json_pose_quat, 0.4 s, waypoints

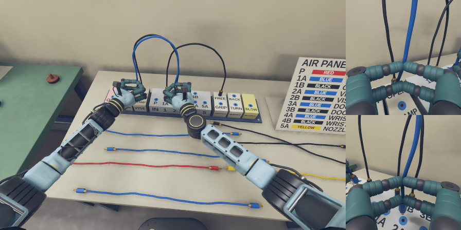R 639 -4 136, 94 35 -5, 35 -94 4, 0, tips 19 -7 109, 19 7 108, -19 7 108, -19 -8 109. L 652 139 136, 87 -50 -5, -50 -87 4, 0, tips 19 6 109, 19 -7 108, -19 -5 107, -19 4 106. Base. Head 0 54. Camera 127 1 643, 58 0 -81, 0 -100 0
{"right": {"position": [0.639, -0.004, 0.136], "rotation": [0.108, -0.712, -0.142, -0.680], "gripper": 0.000, "thumb": [0.019, -0.007, 0.109], "index": [0.019, 0.007, 0.108], "middle": [-0.019, 0.007, 0.108], "ring": [-0.019, -0.008, 0.109]}, "left": {"position": [0.652, 0.139, 0.136], "rotation": [0.191, 0.704, -0.172, 0.662], "gripper": 0.000, "thumb": [0.019, 0.006, 0.109], "index": [0.019, -0.007, 0.108], "middle": [-0.019, -0.005, 0.107], "ring": [-0.019, 0.004, 0.106]}, "base": [0.000, 0.000, 0.000], "head": [0.001, 0.949]}

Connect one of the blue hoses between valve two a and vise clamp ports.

{"right": {"position": [0.637, -0.007, 0.121], "rotation": [0.107, -0.721, -0.144, -0.669], "thumb": [0.019, 0.001, 0.102], "index": [0.019, -0.005, 0.100], "middle": [-0.019, -0.004, 0.100], "ring": [-0.019, 0.004, 0.099]}, "left": {"position": [0.652, 0.140, 0.136], "thumb": [0.019, -0.010, 0.093], "index": [0.019, 0.015, 0.084], "middle": [-0.019, 0.014, 0.086], "ring": [-0.019, -0.014, 0.087]}}
